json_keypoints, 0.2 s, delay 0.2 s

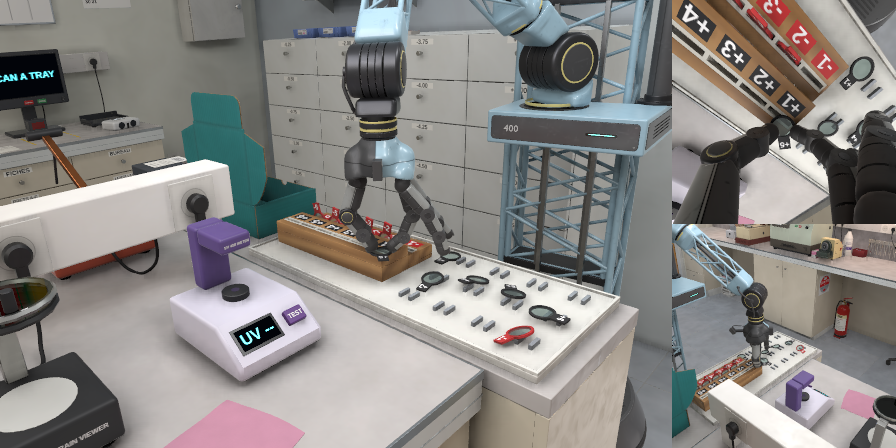R 748 -31 84, 0 1 -100, -55 84 1, 14, tips 0 -19 176, 30 110 169, 0 18 178, -30 100 173. Camera 1427 468 430, -70 -62 -35, -65 76 -5
{"arm": {"points": [747.7, -32.4, 204.1, 757.4, -45.2, 84.0, 739.0, -17.0, 84.2], "thumb": [0.0, -19.1, 175.8], "index": [30.3, 110.1, 168.9], "middle": [0.0, 17.9, 178.2], "ring": [-30.3, 100.4, 173.2]}}

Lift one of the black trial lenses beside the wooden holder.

{"arm": {"points": [748.1, -32.7, 203.8, 761.6, -51.5, 83.6, 735.4, -11.3, 84.0], "thumb": [0.0, -26.1, 175.8], "index": [30.3, 119.4, 161.6], "middle": [0.0, 23.9, 178.2], "ring": [-30.3, 124.4, 157.2]}}
